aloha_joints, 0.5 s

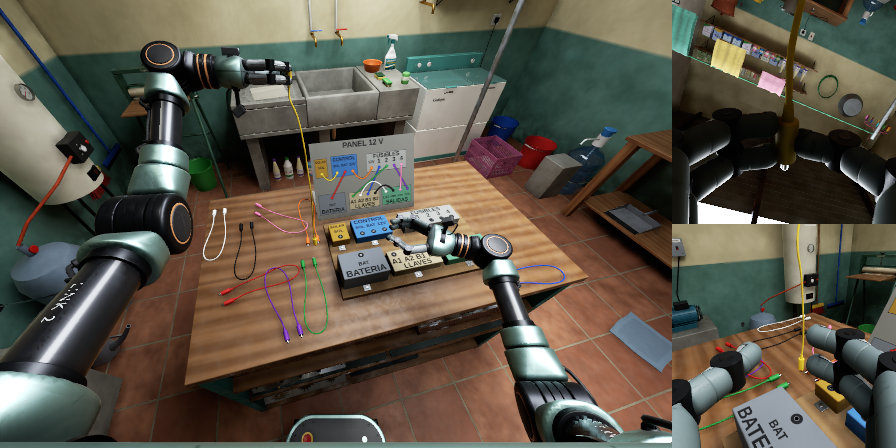R joints 12 21 84 107 -74 7, 555 -155 246, 31 95 -4, 95 -31 0, 31, tips 0 -24 145, 12 23 146, -12 23 146. L joints 72 9 48 87 -90 -130, 713 93 571, 18 -98 -9, 92 20 -34, 8, tips 0 14 129, 12 -11 130, -12 -11 130. Torso joints 836. Base. Head 0 48. Camera 134 0 746, 67 0 -74, 0 -100 0
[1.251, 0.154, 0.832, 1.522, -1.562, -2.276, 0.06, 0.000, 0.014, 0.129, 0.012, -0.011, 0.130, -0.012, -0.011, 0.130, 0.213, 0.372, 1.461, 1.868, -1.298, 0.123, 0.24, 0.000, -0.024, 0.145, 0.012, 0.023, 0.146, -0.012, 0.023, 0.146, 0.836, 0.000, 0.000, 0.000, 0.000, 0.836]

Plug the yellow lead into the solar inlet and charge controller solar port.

[1.219, 0.064, 1.163, 1.445, -1.537, -1.973, 0.00, 0.000, 0.002, 0.121, 0.012, 0.000, 0.123, -0.012, 0.000, 0.124, 0.214, 0.371, 1.459, 1.868, -1.299, 0.123, 0.25, 0.000, -0.025, 0.145, 0.012, 0.024, 0.146, -0.012, 0.024, 0.146, 0.836, 0.000, 0.000, 0.000, 0.000, 0.837]
